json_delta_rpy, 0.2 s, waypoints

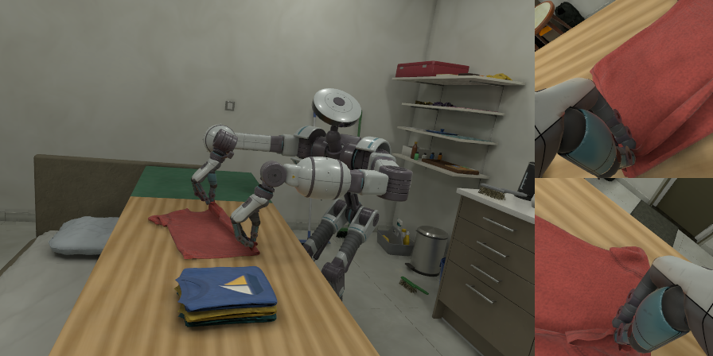R 813 -160 93, -22 14 -96, 82 -51 -26, 0, tips 20 48 154, 30 62 155, 4 59 154. L 893 168 49, -25 12 -96, -86 43 28, 0, tips 22 -46 154, 31 -63 155, 7 -59 154. Base. Camera 1770 971 551, -74 -64 -22, -67 74 11

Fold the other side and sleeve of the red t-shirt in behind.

{"right": {"position": {"x": 13.7, "y": -6.5, "z": -17.7}, "rotation": {"roll": 0.0, "pitch": 0.1, "yaw": 0.0}, "thumb": {"thumb_x": 5.8, "thumb_y": 38.0, "thumb_z": -17.3}, "index": {"index_x": -1.8, "index_y": -24.6, "index_z": -11.6}, "middle": {"middle_x": 3.0, "middle_y": -9.6, "middle_z": -5.6}}, "left": {"position": {"x": 8.5, "y": -4.4, "z": -2.2}, "rotation": {"roll": 1.1, "pitch": 1.7, "yaw": 0.0}, "thumb": {"thumb_x": 4.4, "thumb_y": -36.4, "thumb_z": -16.5}, "index": {"index_x": -2.9, "index_y": 23.5, "index_z": -11.8}, "middle": {"middle_x": 0.3, "middle_y": 10.0, "middle_z": -5.6}}, "base": {"forward": -0.2, "left": -0.3, "turn_left": 0.0}}
